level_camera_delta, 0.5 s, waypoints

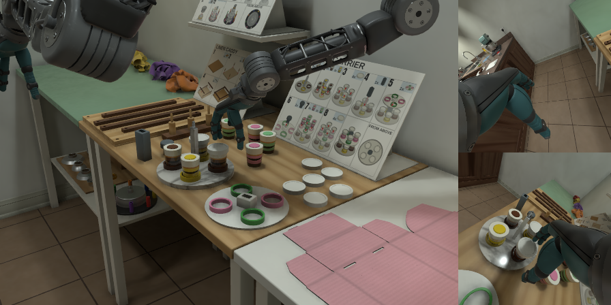R -6 447 1106, 0 100 0, -63 0 77, 77, tips 15 1 124, 24 93 126, 7 93 125, -10 40 65. L -462 268 960, 0 100 0, 87 0 -50, 96, tips 15 12 123, 21 -106 124, 4 -106 125, -13 -107 122. Base. Camera 551, 0 40 92, 100 1 0

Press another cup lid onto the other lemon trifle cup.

R604498447501539499499t501499500i500500500m500500500r500500500 L500500500 B500500500
